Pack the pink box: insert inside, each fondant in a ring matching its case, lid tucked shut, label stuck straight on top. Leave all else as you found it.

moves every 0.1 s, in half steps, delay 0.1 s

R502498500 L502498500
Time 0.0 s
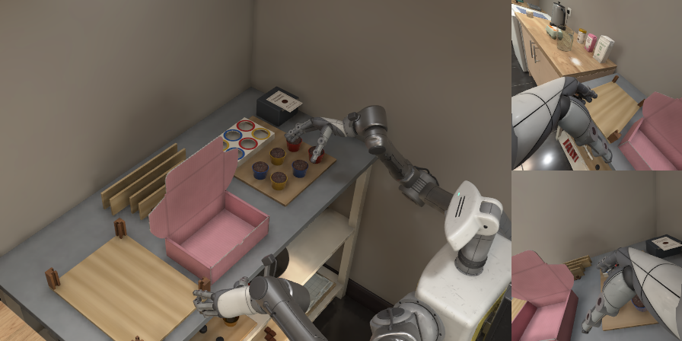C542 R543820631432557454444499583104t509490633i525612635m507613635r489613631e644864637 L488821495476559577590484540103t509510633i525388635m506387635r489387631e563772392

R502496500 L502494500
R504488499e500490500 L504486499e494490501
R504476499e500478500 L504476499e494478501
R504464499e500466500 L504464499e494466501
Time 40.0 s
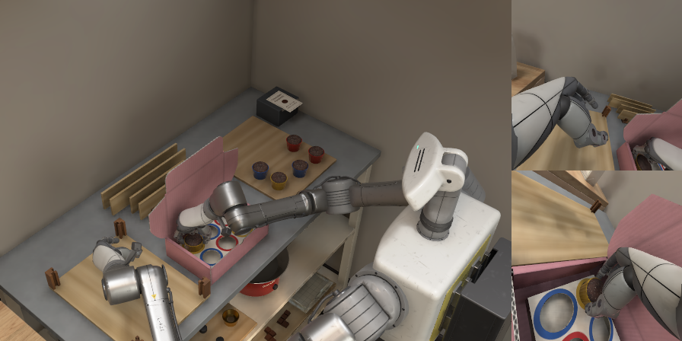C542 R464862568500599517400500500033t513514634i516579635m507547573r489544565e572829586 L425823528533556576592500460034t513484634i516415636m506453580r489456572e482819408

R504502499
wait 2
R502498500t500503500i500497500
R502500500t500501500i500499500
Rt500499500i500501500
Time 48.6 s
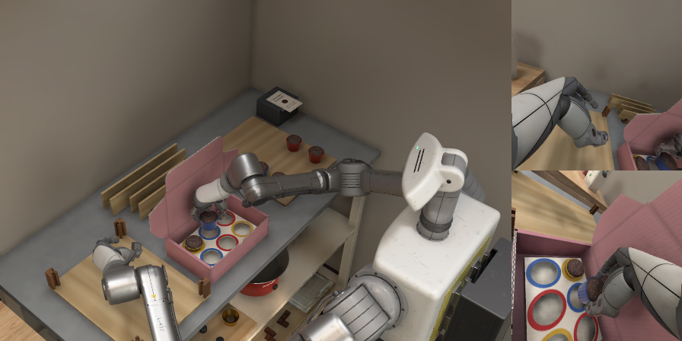C542 R474853583498599517401500488032t513516634i516581636m507547573r489545565e582824600 L425823528533556576592500460034t513484634i516415636m506453580r489456572e482819408

R504502501
hold
hold
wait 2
R505498503
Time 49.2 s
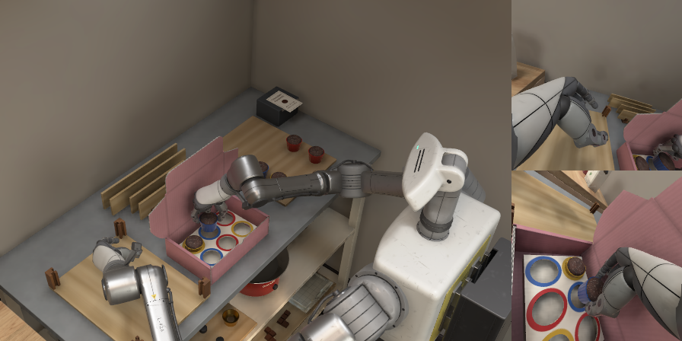C542 R474853583498598517401500488032t513516634i516581636m507547573r489545565e583825600 L425823528533556576592500460034t513484634i516415636m506453580r489456572e482819408

hold
hold
hold
R504512499
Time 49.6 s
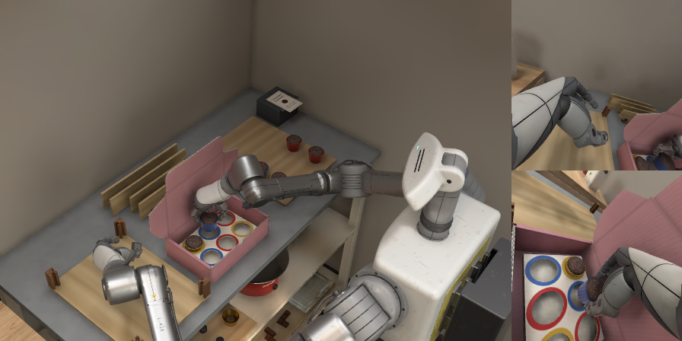C542 R475853583498599517401500488032t513516634i516581636m507547573r489545565e583825600 L425823528533556576592500460034t513484634i516415636m506453580r489456572e482819408

R506526499
R506538499
R504538499
R504534499
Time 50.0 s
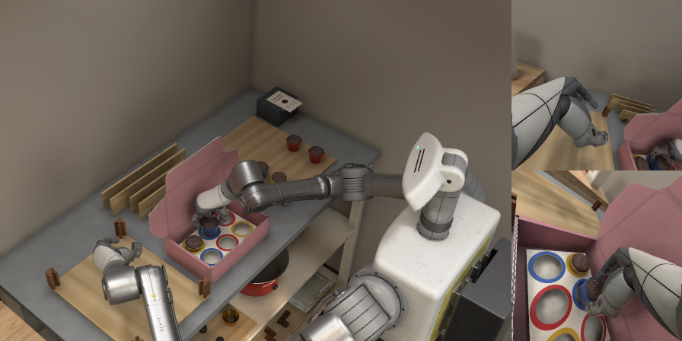C542 R475860583498599517401500488032t513516634i516581636m507547573r489545565e585828599 L425823528533556576592500460034t513484634i516415636m506453580r489456572e482819408

R504522499
R504510499
hold
hold
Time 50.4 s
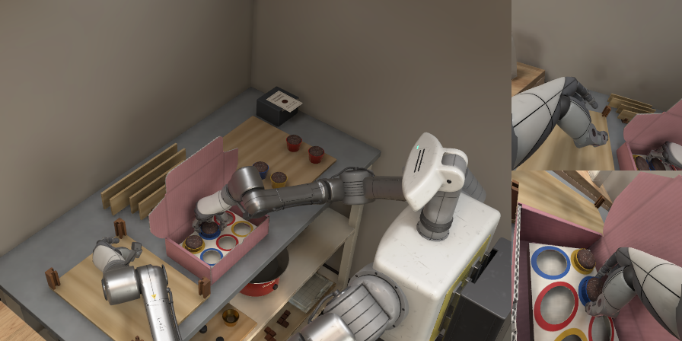C542 R475863583498598517401500488032t513516634i516581636m507547573r489545565e585830598 L425823528533556576592500460034t513484634i516415636m506453580r489456572e482819408

R502498500
Rt500504499i500496499
R502500500t500501500i500499500
Rt500499500i500501500
R504500501
R504494501t500499500i500501500
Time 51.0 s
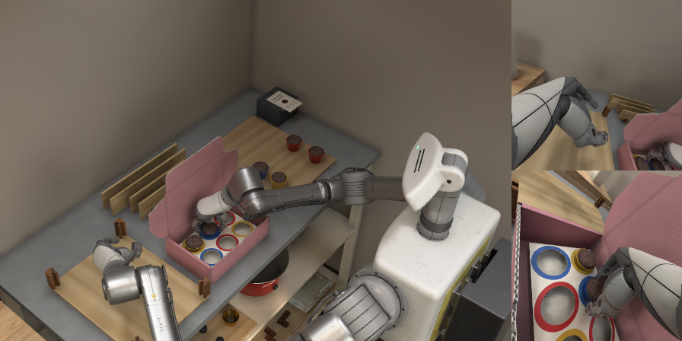C542 R475864582498598517401500488034t513515634i516582636m507547573r489545565e585830598 L425823528533556576592500460034t513484634i516415636m506453580r489456572e482819408

R506474499t500499500i500501500
R508448498t499497500i500503500
R515420505i500503500
R529408518t500499500i500505500m500500503r500499503
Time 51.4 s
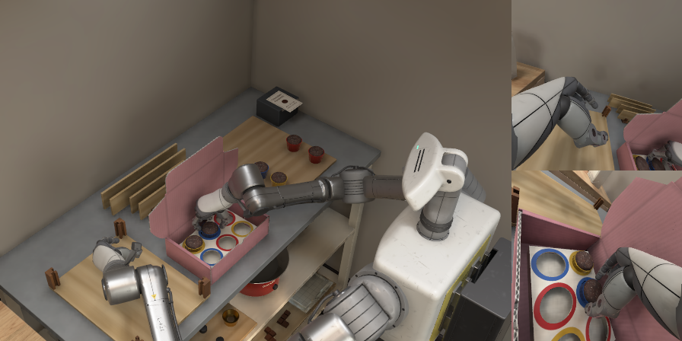C542 R476857582498598517401500488037t512513634i516584636m507547573r489545565e585827600 L425823528533556576592500460034t513484634i516415636m506453580r489456572e482819408

R552430545500502500500t500501500i500503500m500500505r500499505
R572464569500504498500t500502500i500501500m500500506r500499505
R584488587500506498500r500500504
R585498591500506498500r500500502
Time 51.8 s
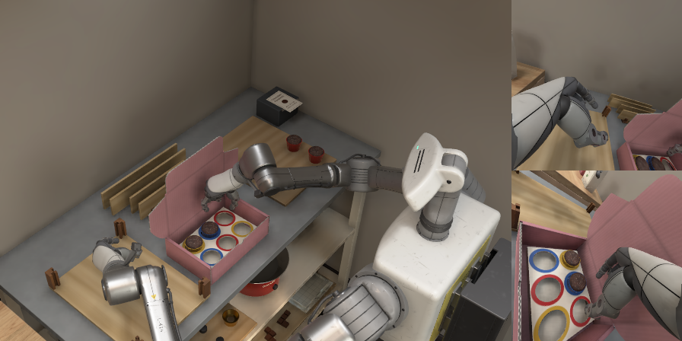C542 R487845592498598517401500490038t512513634i516588636m507547578r489544569e596824609 L425823528533556576592500460034t513484634i516415636m506453580r489456572e482819408

R583500591500506500500t500501500
R583500589m500500501
R582500587500504500500
R582502587500506498500
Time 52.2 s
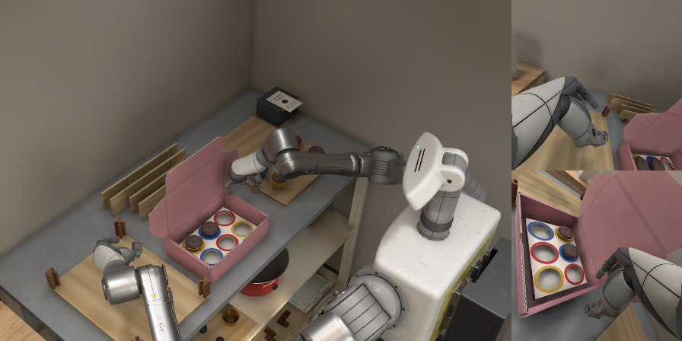C542 R503846611498598518400499493037t513514634i516588636m507547580r489544571e614823617 L425823528533556576592500460034t513484634i516415636m506453580r489456572e482819408

R583502589500506498500
R583502589500504498500
R583500589500504500500
R582500587500506500500
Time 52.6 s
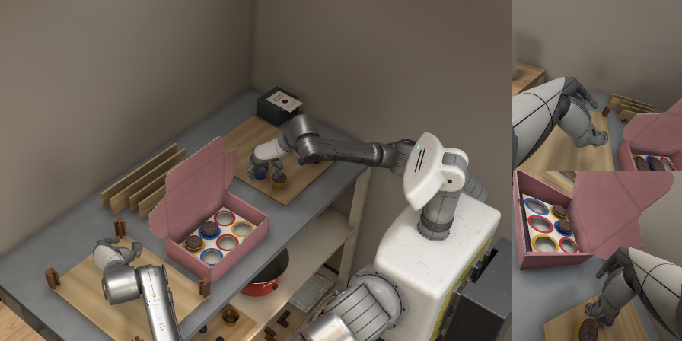C542 R520846629499598517400500497037t513514634i516588636m507547580r489544571e632819621 L425823528533556576592500460034t513484634i516415636m506453580r489456572e482819408

R582500587500506500500
R582500587500506500500
R583500589500506500500
R582502587
